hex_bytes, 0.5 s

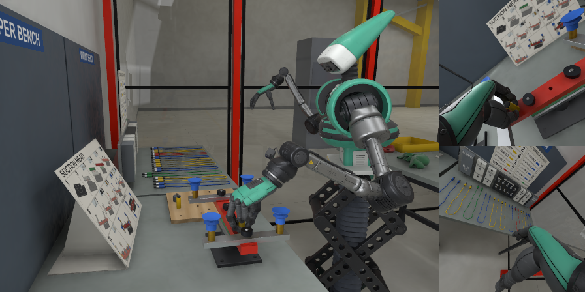R 241 159 1817, 0 100 0, -98 0 18, 96, tips 15 -12 123, 21 106 124, 4 106 125, -13 107 122, -28 104 102. L 60 364 762, -8 100 1, 97 8 22, 7, tips 15 -36 124, 24 -58 125, 6 -57 124, -10 -43 56, -22 -42 50. Base. Camera 463, 0 20 98, 100 -1 0

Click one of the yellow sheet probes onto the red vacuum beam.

80080080080080080000080080080080080080080080080080080080080080080080A7F27BB8187FB804FFF8008008007FB80F7FD8017EE804800800800800800800800800800
